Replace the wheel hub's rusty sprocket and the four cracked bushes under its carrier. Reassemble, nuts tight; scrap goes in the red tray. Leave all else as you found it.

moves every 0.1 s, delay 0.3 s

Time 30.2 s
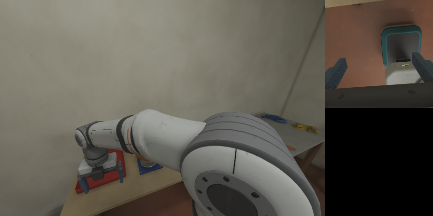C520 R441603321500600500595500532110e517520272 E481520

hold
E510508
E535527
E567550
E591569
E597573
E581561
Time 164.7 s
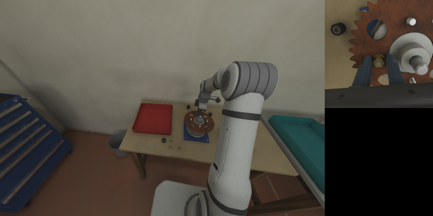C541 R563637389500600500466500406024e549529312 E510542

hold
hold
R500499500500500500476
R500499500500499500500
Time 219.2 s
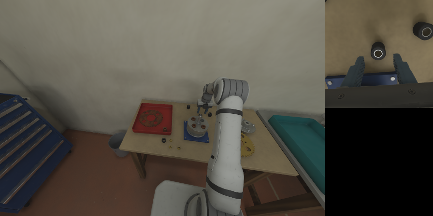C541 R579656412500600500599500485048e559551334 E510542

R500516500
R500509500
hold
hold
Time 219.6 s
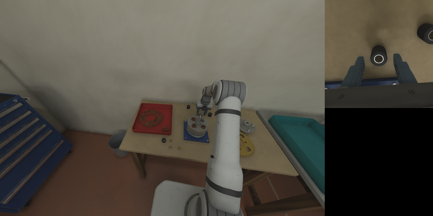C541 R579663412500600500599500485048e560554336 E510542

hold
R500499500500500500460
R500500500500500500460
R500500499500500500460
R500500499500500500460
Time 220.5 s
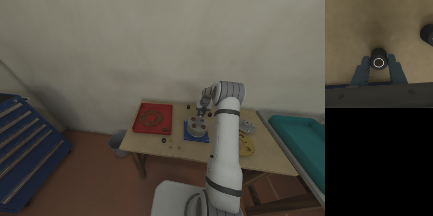C541 R579665412500600500599500485029e560555337 E510542

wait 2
R500488500500501500500
R499476498500503500500
R498462493500505500500
R496455487500506500500
R493453478500506500500
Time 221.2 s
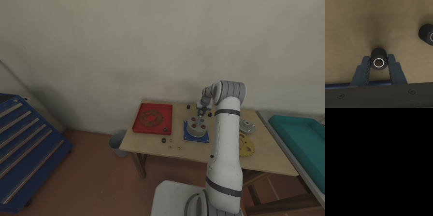C541 R579663412500600500599500485029e560555336 E510542

R490458467500507500500
R488467458500507500500
R486476454499507500500
R487486456499506500500
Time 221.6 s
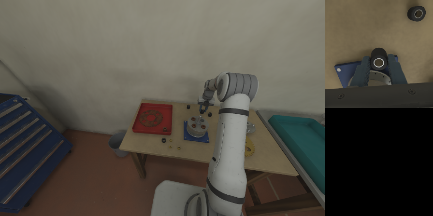C541 R577646407500600500597500477029e557543327 E510542

R489495463499505500500
R493506477499504501500
R497513490
R500511497
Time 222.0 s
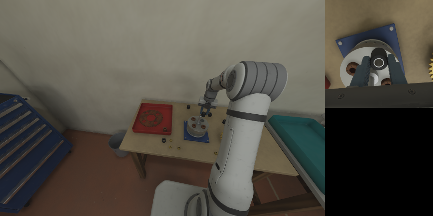C541 R571635387501600500594500466029e553528311 E510542

hold
hold
hold
hold
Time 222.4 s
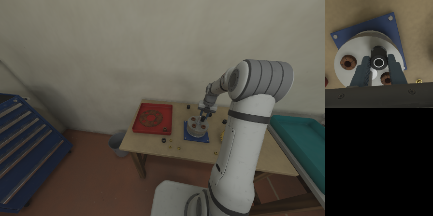C541 R570638382500600499593500464029e552527308 E510542

hold
R499501500
R499503501
R500505500
R501506500
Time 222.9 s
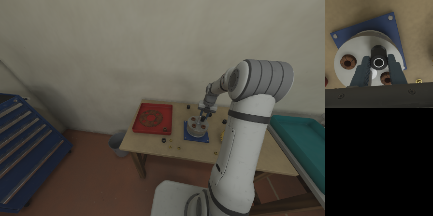C541 R570638382500600499593500464029e552527308 E510542

R500508500
R500509500
R500512499
R500515499500500500500
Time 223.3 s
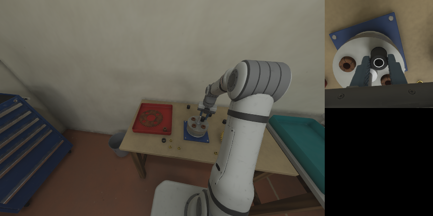C541 R570641383500600500593500464029e552527309 E510542

R500516499
R499515499
R499509499
R499502499
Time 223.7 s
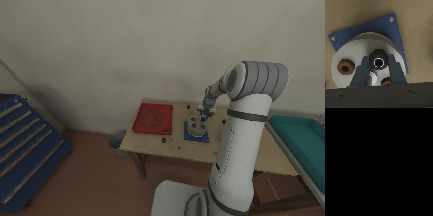C541 R570643383500600500593500464029e553528311 E510542

hold
hold
R500500500500500500500
hold
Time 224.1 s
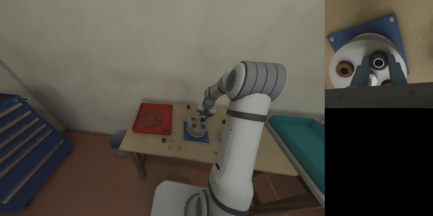C541 R570644383500600500593500464029e553528311 E510542

hold
hold
R500500500500500500510
R500500500500500500507
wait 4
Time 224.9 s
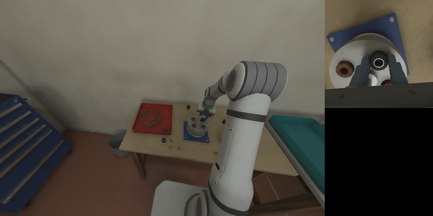C541 R570644383500600500593500464035e553528311 E510542

R500495499
R500491499
R500490500
R500492500
R500495501
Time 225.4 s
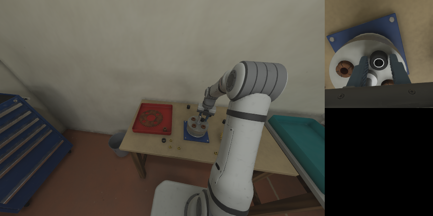C541 R570644383500600500593500464036e553528310 E510542

R500498500
hold
hold
R500500500499500500475
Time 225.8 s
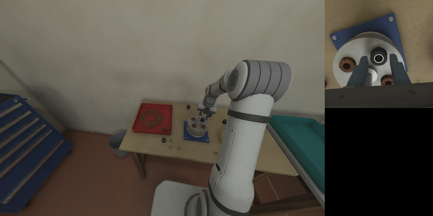C541 R570640383500600500593500464036e552527309 E510542

hold
R500500500500500500500
hold
hold
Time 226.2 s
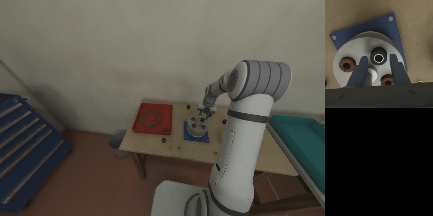C541 R570640383500600500593500464036e552527309 E510542

hold
hold
hold
R500501500
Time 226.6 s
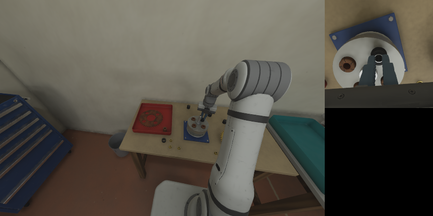C541 R570640383500600500593500464011e552527309 E510542

R500503500
R500505500
R500505500
R500505500
R500508500
R500510500
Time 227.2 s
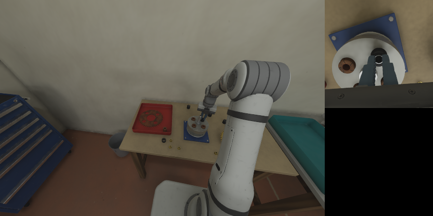C541 R570641383500600500593500464011e552528310 E510542

R500513500
R500514500
R500514500
R500514500
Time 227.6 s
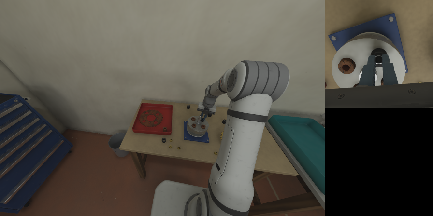C541 R570642383500600500593500464011e553528311 E510542

R500517500
R500519500
R500501502
R500501501
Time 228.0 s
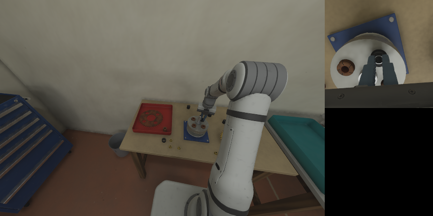C541 R570643383500600501593500464011e553528312 E510542

hold
hold
hold
hold
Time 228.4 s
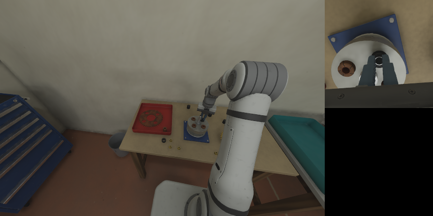C542 R570643383500600500593500464011e552528310 E510542

R495493499500494500532
R488485500500488500500
R474485504500480500500
R464494506500473500500
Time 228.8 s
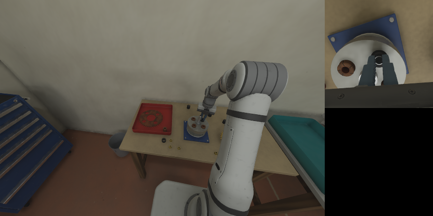C541 R570643383500600500593500464011e553528311 E510542

R467507506500474500500
R478516503500480500500
R490518501500489500500
R497515500
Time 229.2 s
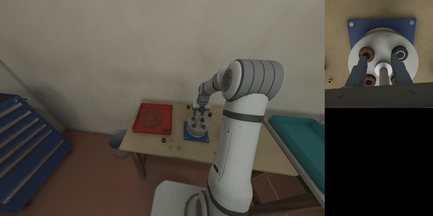C541 R558639384500600500600500496043e548527309 E510542

R500508500
hold
R500501500
hold
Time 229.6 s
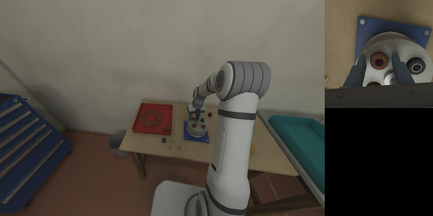C541 R554645385500600500599500510043e546529313 E510542

R500501500500500500460
R500501500500500500460
R500501500500500500460
R500501500500501500461
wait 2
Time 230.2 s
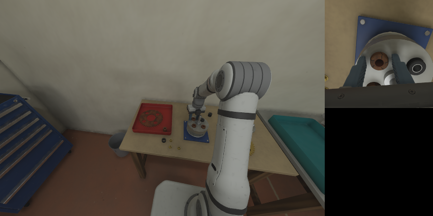C541 R554645385500600500599500510039e546529313 E510542

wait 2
R500495500
R500489500
R500482500
R500476500
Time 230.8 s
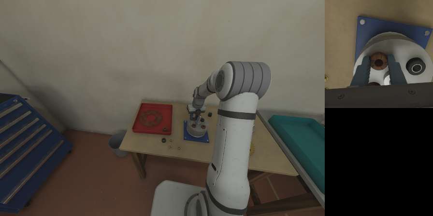C541 R554645385500600500599500510028e546529313 E510542

R500472500
R500465499
R500473499
hold
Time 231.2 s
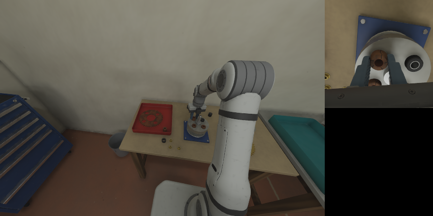C542 R554643384500600499600500510028e546528311 E510542

R500513500
hold
hold
R493495500
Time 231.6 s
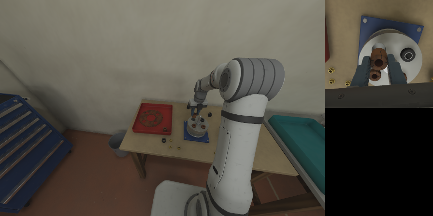C541 R554634385500600500600500509028e545525307 E510542

R486492500500501500500
R474498500500503500500
R463507500500504500500
R456514501500505500500
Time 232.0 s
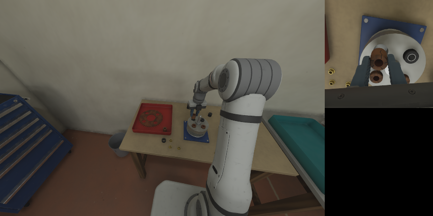C541 R552635385500600500600500509028e545526308 E510542

R454518502500505500500
R453519501500505501500
R453519501500505501500
R453519501500504500500
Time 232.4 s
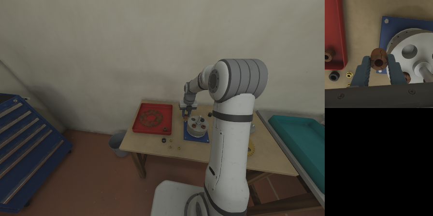C541 R536638385500600500600500503028e539526309 E510542

R454519502501504500500
R457521501500505501500
R463524500500505501500
R476526500
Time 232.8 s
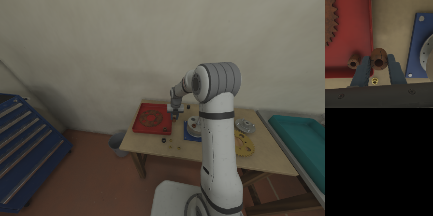C541 R516647386501600500600499496028e530530314 E510542

R489526500
R497521500500501500500
R500515500
R500507500
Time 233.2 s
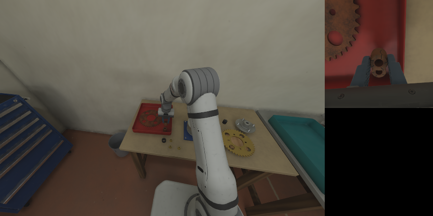C541 R503658386500600500600500491028e522536319 E510542

hold
hold
hold
R500501500
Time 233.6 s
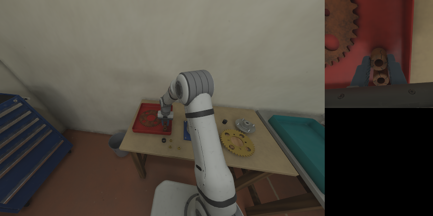C541 R503663386500600500599500490028e521539323 E510542

R500503500
R500504500
R500504500
R500500500
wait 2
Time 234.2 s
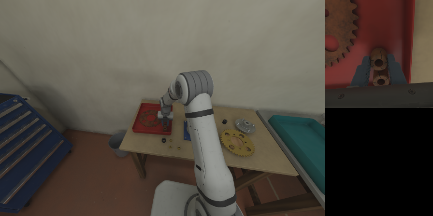C541 R503664387500600500600500490028e520539323 E510542

hold
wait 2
R500500499500500500516
hold
hold
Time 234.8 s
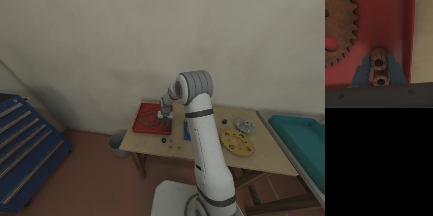C541 R503664387500600500599500490028e520539323 E510542

hold
hold
hold
R502489501500500500504
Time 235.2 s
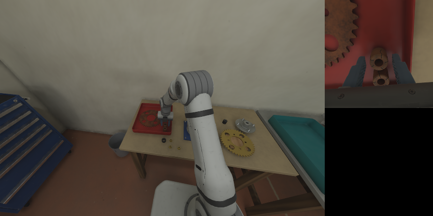C541 R502664386500600500599500490044e520539323 E510542

R505480502
R516478508
R529484516
R541491522500501500500
R547495524
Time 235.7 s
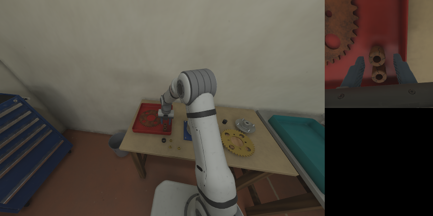C541 R504659387500600500600500490048e521537322 E510542

R549496524500501500500
R550497524
R551497522
R552497520500501500500
